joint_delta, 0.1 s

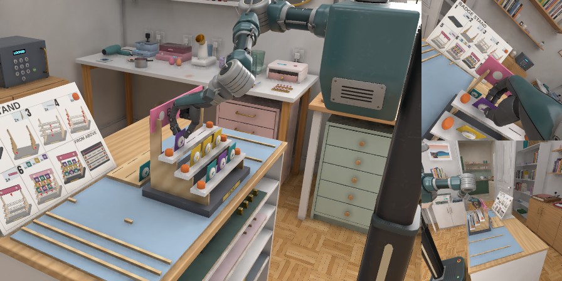R joints 91 15 -115 121 32 -88 117, 466 68 200, 21 0 -98, 98 2 21, 12, tips 15 34 124, 24 61 125, 6 61 125, -10 41 62, -22 40 56. Torso joints 814. Base. Camera -57 938 624, 41 -82 -40, -89 -46 4

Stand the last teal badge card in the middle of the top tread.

R508502510510511492496499t500500500i500500500m500500500r500500502l500500502 B500500500
